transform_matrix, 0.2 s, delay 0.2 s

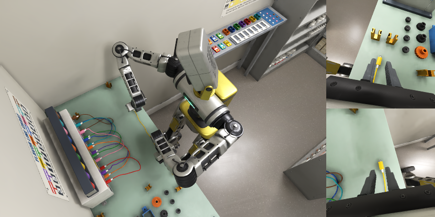R 286 -284 70, -2 -42 -91, -100 5 0, 25. L 307 154 71, -2 65 -76, 100 4 1, 25. Base. Camera 561 346 1277, -31 -37 -88, -83 56 5
right matrix: -0.043 -0.999 -0.022 0.286 -0.905 0.048 -0.423 -0.284 0.423 0.001 -0.906 0.070; gripper: 0.025
left matrix: -0.033 0.999 -0.019 0.307 0.762 0.037 0.646 0.154 0.646 0.007 -0.763 0.071; gripper: 0.025
base: 0.000 0.000 0.000

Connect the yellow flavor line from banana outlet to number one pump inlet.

right matrix: -0.035 -0.999 -0.018 0.286 -0.905 0.040 -0.423 -0.286 0.423 0.002 -0.906 0.060
left matrix: -0.007 1.000 -0.007 0.307 0.766 0.010 0.642 0.158 0.642 -0.001 -0.767 0.061
